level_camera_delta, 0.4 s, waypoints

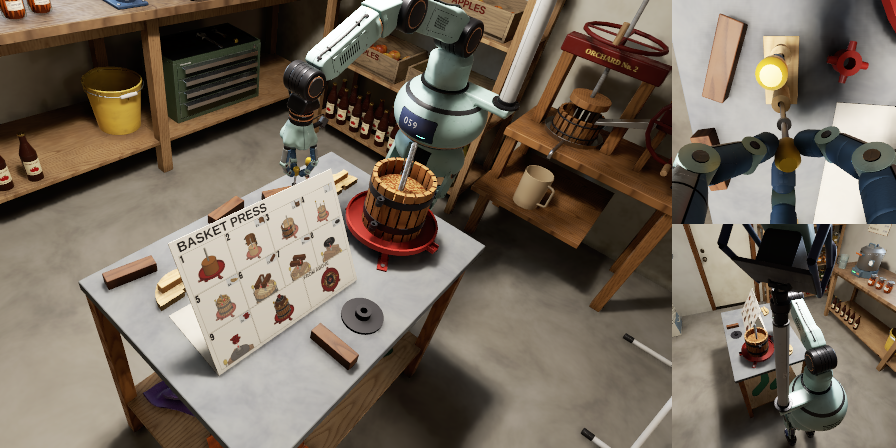R 0 718 1002, 1 100 0, 33 0 -94, 12, tips 0 -13 146, 14 9 146, -11 6 146. Base. Camera 1634, 10 66 74, 99 -15 0

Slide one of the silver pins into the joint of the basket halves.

R513360493500480499488t500512494i485491491m515491491 B500500500
